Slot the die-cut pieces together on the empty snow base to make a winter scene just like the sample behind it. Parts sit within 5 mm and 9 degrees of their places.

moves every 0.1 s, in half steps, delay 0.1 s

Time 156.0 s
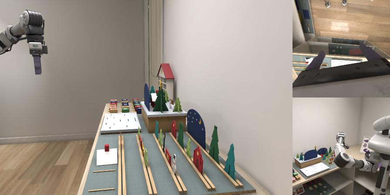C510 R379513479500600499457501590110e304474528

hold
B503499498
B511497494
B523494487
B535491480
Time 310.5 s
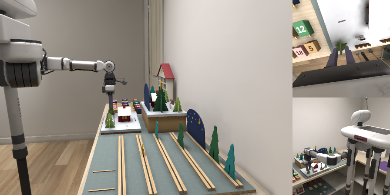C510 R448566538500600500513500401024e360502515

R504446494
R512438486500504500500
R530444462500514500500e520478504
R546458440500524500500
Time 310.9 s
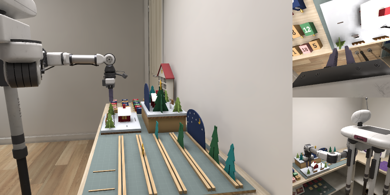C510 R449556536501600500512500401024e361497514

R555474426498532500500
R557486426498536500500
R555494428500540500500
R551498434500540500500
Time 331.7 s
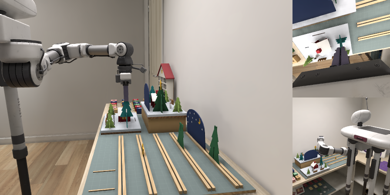C510 R476547484501600500513499401003e391488518

R500512500
R500512498
R500512498
R500512500
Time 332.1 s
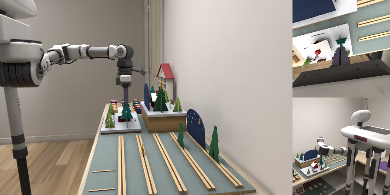C510 R476549484500600500513500401003e392489518

R500512500
R500512500
R500512500
R500512500e502512502
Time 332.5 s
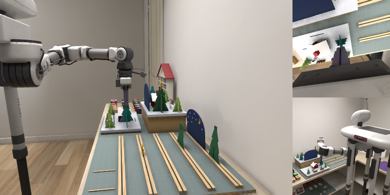C510 R476552484500600500513500401003e392490519

R500512500e502512502
R500512500e500510502
R500512500
R500512500
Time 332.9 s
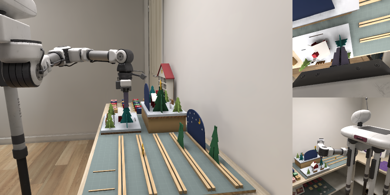C510 R476554484500600500513500401003e392492519

R500512500
R500512500
R500512500
R500512500
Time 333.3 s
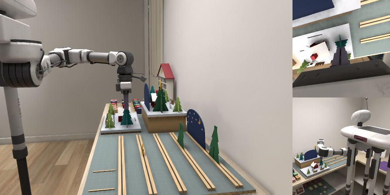C510 R476557484500600500513500401003e392494519

R500512500
R500510500
hold
hold
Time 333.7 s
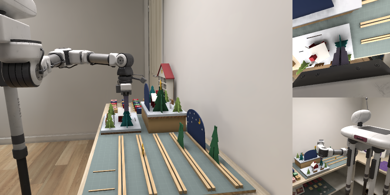C510 R476558484500600500513500401003e392494519

R500506500
R500506500500500500521
hold
R500504500
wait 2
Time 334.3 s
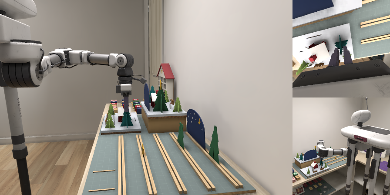C510 R476559484500600500513500401015e393494519

R500500500
hold
hold
R502482498
R504464496
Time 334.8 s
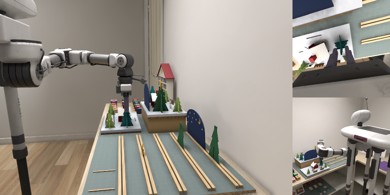C510 R476559484500600500513500401024e392495519

R514444488500506500500
R526436478500514500508
R542448464500524500500
R552470454500534500500
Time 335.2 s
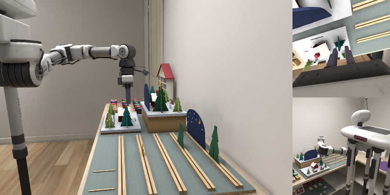C510 R480547480501600500507500400024e396490518

R554488452500538500500
R550496456500540500500
R544500460500540500500
R542502462500540500500
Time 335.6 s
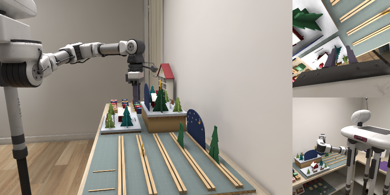C510 R489545472500600500483500401032e410488516

R542502462500540500500
R542500462500540500500
R540500464500540500500
R538500466500540500500
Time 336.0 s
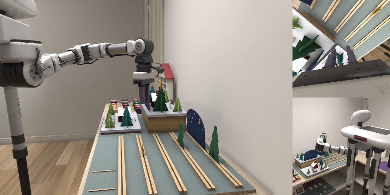C510 R499545463500600500453500412032e421490513

R538500466500538500500
R538500466500538500500
R538500466500540500500
R540500466500540498500
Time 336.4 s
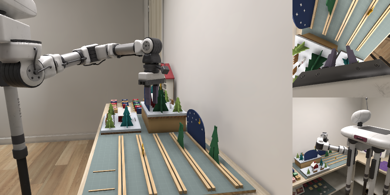C510 R506545456499600500430499428032e432491509

R540500464500540498500
R542500462500540500500
R544500462500540500500
R546500460500538500500
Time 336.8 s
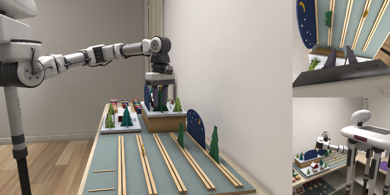C510 R514545449500600500414500448032e441492504

R548500456500538500500
R552500452500538500500
R556508450500534500500
R554518452500528498500
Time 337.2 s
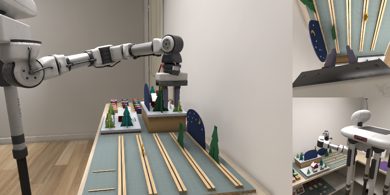C510 R525545439499600500403499477032e452493495

R538534466500516498500
R520546482
R506544496
R502532498498500500500
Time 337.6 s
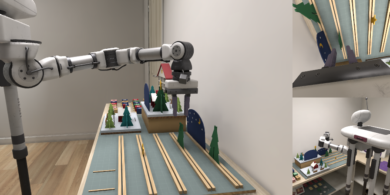C510 R531551433500600500401500486032e460497488

R498520500
R500512500
hold
hold
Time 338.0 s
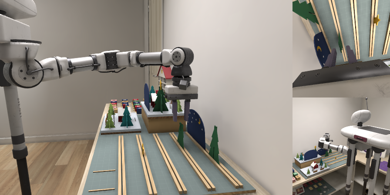C510 R531556433500600499401499487032e460500488

R500500500
hold
R500502500
R500512500
R500524500500502498500
R500536500
R500542500
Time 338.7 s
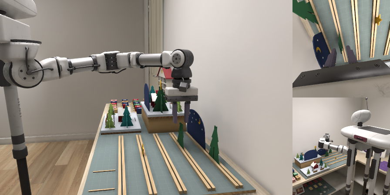C510 R532559433500600499401500487032e460501489

R500534500
R500518500
R500506500
hold
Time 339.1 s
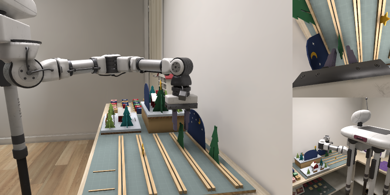C510 R532565433500600499401500487032e460504489

R500500500500500500468
hold
hold
hold
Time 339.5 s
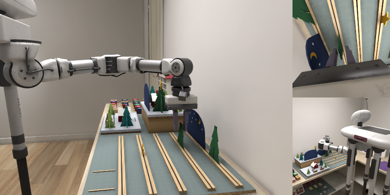C510 R532565433500600499401500487018e460504489

hold
hold
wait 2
R500484500
R500464500e498488500
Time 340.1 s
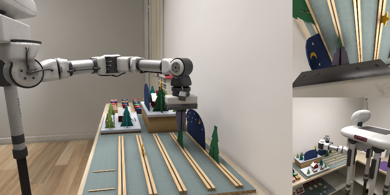C510 R532565433500600499401500487003e460504489

R492438506e494474504
R478422516e484466514
R456418534
R438428553
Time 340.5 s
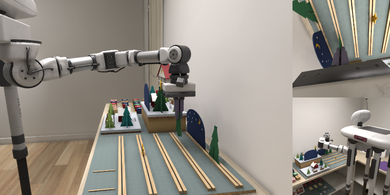C510 R530554434501600499401501487003e458499490

R429444569
R425460579
R425474585
R429480591
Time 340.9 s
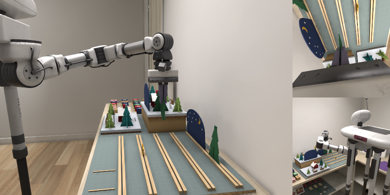C510 R516542447501600499401501487003e444493502

R433486595
R435490597
R437494599
R439498601502498502500
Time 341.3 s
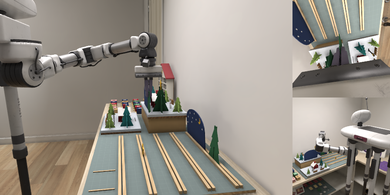C510 R501539468501600499401501487003e425493513

R441500600
R443500600500500502500
R445498602e414498513
R447500604e418480505
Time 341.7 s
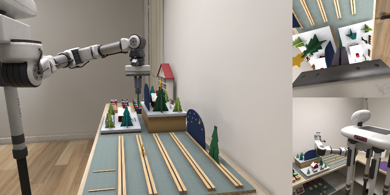C510 R490538486500600499401500487003e406495518

R449500604
R451502604
R451508604
R451514606
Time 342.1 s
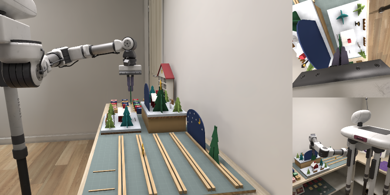C510 R478539511500600499401500487003e390493519

R455526602
R459540594
R471554570
R480560546
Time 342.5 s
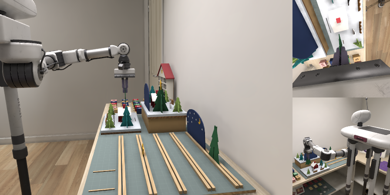C510 R469545531500600499401500487003e381498519

R490554520
R496542506
R500526500
R502518500
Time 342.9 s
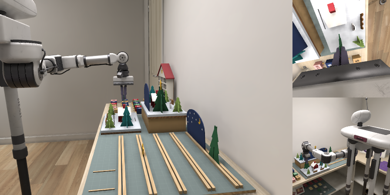C510 R467555535500600500401500487003e378503519

R502510498
R500506498
hold
hold
